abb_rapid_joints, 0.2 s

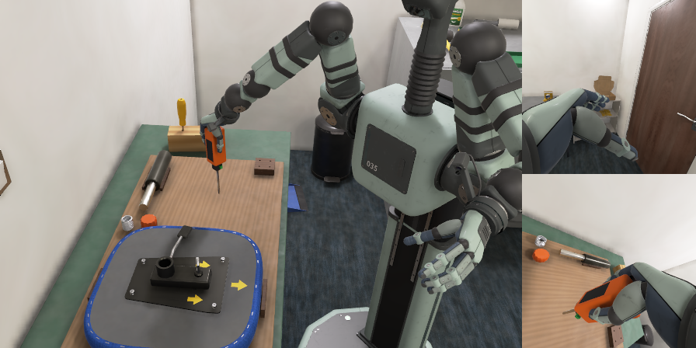R joints 158 -15 -30 134 9 -13 60, 356 -414 268, 1 -1 -100, 12 -99 1, 36, tips 11 8 104, 16 56 106, 3 57 105, -11 57 102. L joints 170 -18 -66 144 -69 18 31, 434 310 469, 75 -47 -47, -61 -76 -23, 81, tips 13 10 103, 18 -89 104, 3 -89 105, -11 -90 102. Torso joints 761. Base. Camera 944 594 992, -49 -65 -58, -81 59 2
T_ROB_R: MoveAbsJ [157.8,-15.3,-29.9,134.3,9.4,-13.4,59.6], vmax, fine, tool0;
T_ROB_R: g_MoveTo 36.2;
T_ROB_R: Set_thumb [10.8,7.8,104.2];
T_ROB_R: Set_index [16.1,56.4,105.6];
T_ROB_R: Set_middle [3.3,56.8,105.5];
T_ROB_R: Set_ring [-10.5,57.3,101.8];
T_ROB_L: MoveAbsJ [169.9,-17.9,-66.1,143.9,-69.0,18.5,30.8], vmax, fine, tool0;
T_ROB_L: g_MoveTo 80.6;
T_ROB_L: Set_thumb [12.6,10.3,103.3];
T_ROB_L: Set_index [17.8,-89.0,104.3];
T_ROB_L: Set_middle [3.3,-89.5,105.3];
T_ROB_L: Set_ring [-10.6,-90.1,102.1];
Set_torso [761.4];
Set_base [0.0,0.0,0.0];

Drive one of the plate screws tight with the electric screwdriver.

T_ROB_R: MoveAbsJ [161.9,-14.8,-16.3,133.4,16.3,-17.2,62.8], vmax, fine, tool0;
T_ROB_R: g_MoveTo 21.3;
T_ROB_R: Set_thumb [12.2,37.8,98.1];
T_ROB_R: Set_index [16.4,35.4,98.0];
T_ROB_R: Set_middle [3.4,44.3,100.6];
T_ROB_R: Set_ring [-9.7,53.2,100.1];
Set_base [-0.1,-0.1,0.0];
